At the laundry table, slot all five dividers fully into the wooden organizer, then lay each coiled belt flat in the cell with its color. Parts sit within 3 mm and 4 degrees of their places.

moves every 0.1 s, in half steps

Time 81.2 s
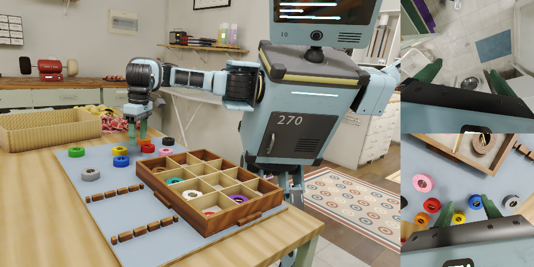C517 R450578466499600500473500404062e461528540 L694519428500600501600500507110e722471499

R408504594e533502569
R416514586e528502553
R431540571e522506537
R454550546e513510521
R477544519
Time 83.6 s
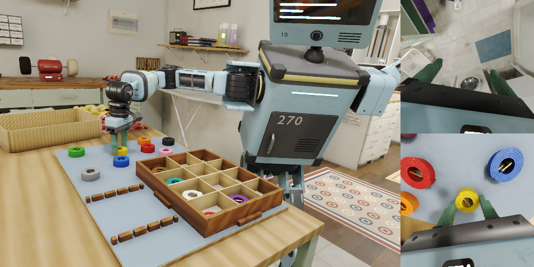C517 R431595485499600500473500404053e468531552 L694519428500600501600500507110e722471499

R500494500500500500490e500504500
R500486500e502504504
R500472500e502498504
R500456502e502492504
R510444496e500488500
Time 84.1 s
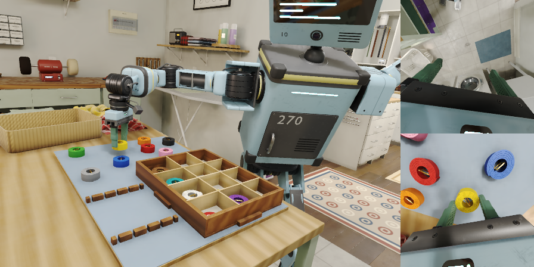C517 R431587485498600500473500404053e468531553 L694519428500600501600500507110e722471499

R525434483500500498500e498486496
R550442464500498498500e491488484
R579466440500496500500e485492475
R599486426500496500500e478496463
R607496421500496500500e472500445
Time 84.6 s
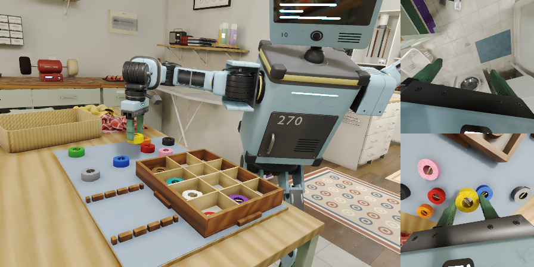C517 R451577471499600500475500403053e465528548 L694519428500600501600500507110e721472499

R607500419500494498500e469498435
R605500419500494498500e466502419
R607500421500496500500
R607498419500496500500
R607500421500496498500
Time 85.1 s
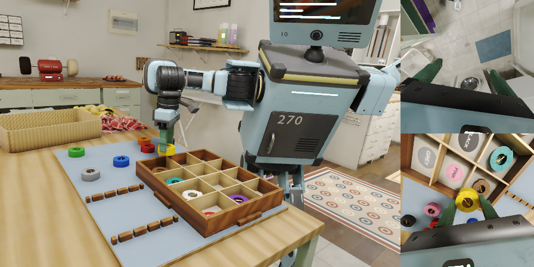C517 R481577448499600501480500402053e456528524 L694519428500600501600500507110e722471499

R607498419498496498500
R607500419498496500500
R607500419500494500500
R603500423
R595504430500496500500
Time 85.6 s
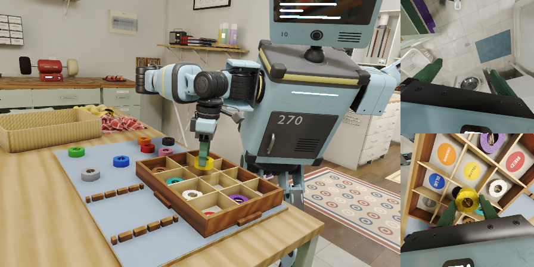C517 R510578427500600501484501401053e457529487 L694519428500600501600500507110e722471499

R574512445498496500500
R545520466
R519520485e509500480
R504512496
R500504500
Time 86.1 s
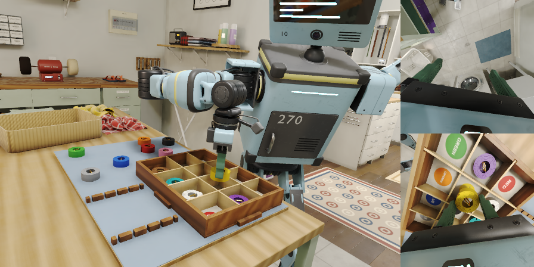C517 R518582420500600500485500401053e462530473 L694518428500600500600500507110e722471499

hold
hold
hold
R498512500
R498526500
R500542500
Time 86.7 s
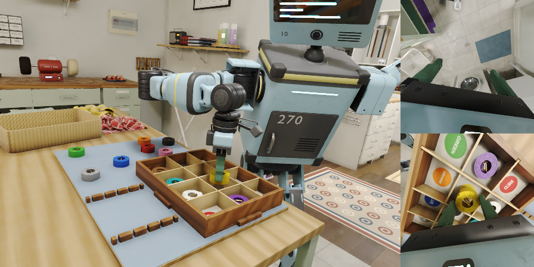C517 R518585420500600500485500401053e462531473 L694519428500600501600500507110e722471499

R500552500
R500546500
R500530500
R500514500
hold
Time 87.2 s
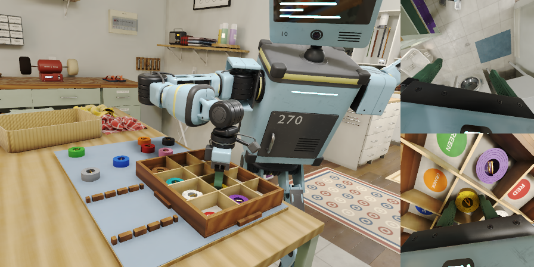C517 R518594420500600500485500401053e462534473 L694519428500600501600500507110e722471499

hold
R500502500500500500510
R500500500500500500509
R500500500
hold
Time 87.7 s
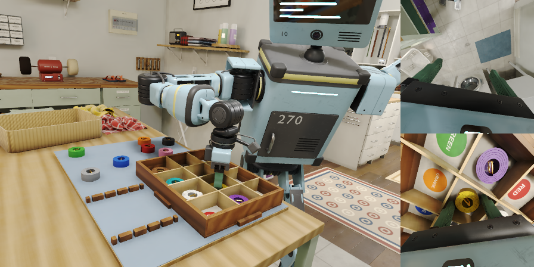C517 R518595420500600500485500401062e462534473 L694519428500600501600500507110e722471499

R500494500
R500482500
R500464500
R500448500
R484440509
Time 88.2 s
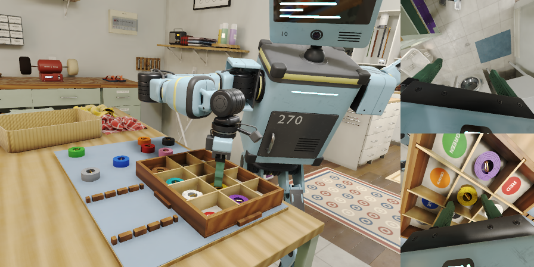C517 R518586421500600500486500401062e462532473 L694519428500600501600500507110e722471499

R457442522500502500500
R425458535500504500500
R398482547502506500500
R382496553502508500500
R380500553500508500500e481494617
